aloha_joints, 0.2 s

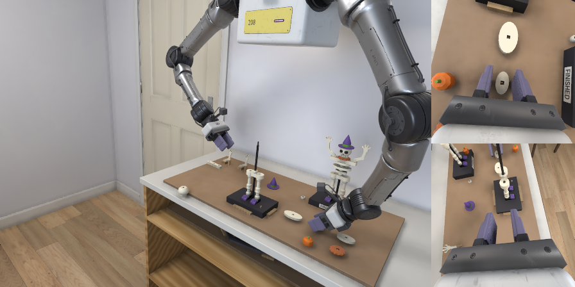R joints 20 54 -97 113 74 -18 111, 117 -124 1009, -20 75 -63, 96 26 1, 30. L joints 11 42 -123 73 -106 -37 -49, 3 246 838, 18 -69 -70, -97 -26 0, 38. Torso joints 764. Base. Camera 757 718 1366, -54 -78 -32, -83 56 5
[0.195, 0.741, -2.143, 1.272, -1.856, -0.643, -0.848, 0.41, 0.356, 0.935, -1.697, 1.975, 1.296, -0.313, 1.940, 0.31, 0.764, 0.000, 0.000, 0.000]

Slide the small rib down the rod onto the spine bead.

[0.194, 0.741, -2.143, 1.271, -1.856, -0.644, -0.848, 0.00, 0.356, 0.935, -1.697, 1.975, 1.297, -0.312, 1.940, 0.31, 0.764, 0.000, 0.000, 0.000]
